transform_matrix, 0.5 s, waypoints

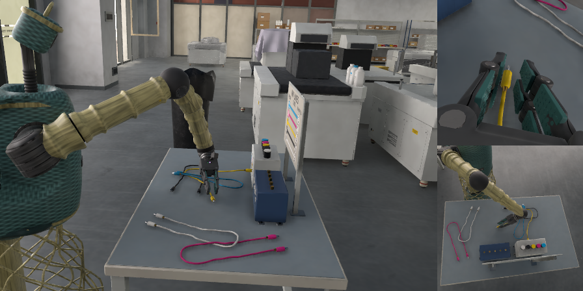R 722 -39 49, -9 -85 -53, -99 11 0, 23. Base. Camera 265 -1497 726, 30 91 -30, 95 -30 3
matrix: -0.056 -0.994 -0.093 0.722 -0.523 0.109 -0.845 -0.039 0.850 0.001 -0.526 0.049; gripper: 0.023
base: 0.000 0.000 0.000

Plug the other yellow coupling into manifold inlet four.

matrix: -0.058 -0.995 -0.083 0.720 -0.524 0.101 -0.846 -0.049 0.850 -0.006 -0.527 0.027
